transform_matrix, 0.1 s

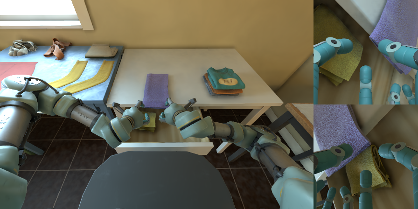R 484 -54 816, 74 21 -64, -62 -16 -77, 39, tips 0 -28 147, 24 14 147, -24 14 147. L 483 75 806, 79 -23 -57, 55 -16 82, 39, tips 0 27 146, 24 -14 147, -24 -14 147. Base. Head 0 49. Camera 103 0 1296, 66 0 -75, 0 -100 0
right matrix: 0.263 -0.617 0.742 0.484 -0.965 -0.160 0.209 -0.054 -0.011 -0.771 -0.637 0.816; gripper: 0.039; thumb: 0.000 -0.028 0.147; index: 0.024 0.014 0.147; middle: -0.024 0.014 0.147
left matrix: 0.274 0.549 0.790 0.483 0.962 -0.157 -0.225 0.075 0.000 0.821 -0.570 0.806; gripper: 0.039; thumb: 0.000 0.027 0.146; index: 0.024 -0.014 0.147; middle: -0.024 -0.014 0.147
base: 0.000 0.000 0.000
head: 0.001 0.850

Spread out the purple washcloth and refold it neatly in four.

right matrix: 0.289 -0.551 0.783 0.483 -0.957 -0.168 0.235 -0.055 0.002 -0.817 -0.576 0.807; gripper: 0.040; thumb: 0.000 -0.027 0.147
left matrix: 0.294 0.546 0.784 0.485 0.956 -0.164 -0.244 0.067 -0.005 0.821 -0.571 0.804; gripper: 0.038; middle: -0.024 -0.013 0.146
head: -0.001 0.850
